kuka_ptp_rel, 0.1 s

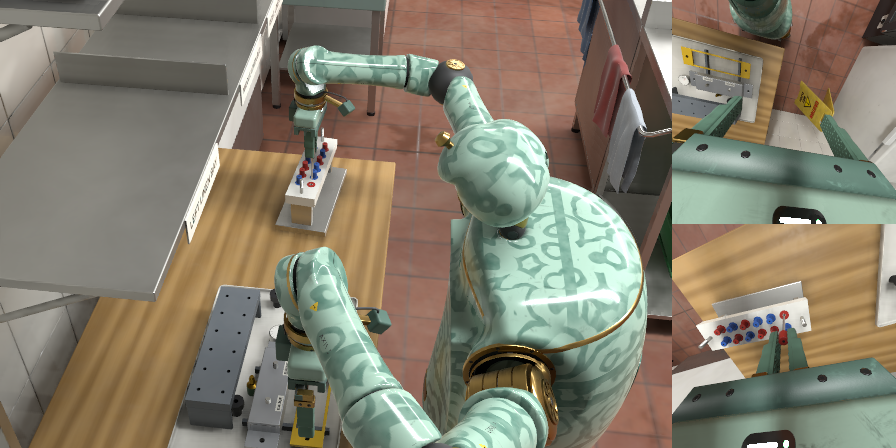R joints 109 80 -97 91 131 -117 56, 428 -522 208, 0 0 -100, 10 99 0, 12. L joints 158 53 -120 126 164 -108 98, 323 230 352, 0 1 -100, 0 100 1, 110. Torso joints 353. Base. Camera 233 870 1221, 7 -75 -66, -99 -11 2

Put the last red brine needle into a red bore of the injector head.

R: PTP_REL {A1 -0.47, A2 -0.05, A3 -0.06, A4 -0.10, A5 -0.51, A6 0.78, A7 -0.49}
R: GRIP(8.7)
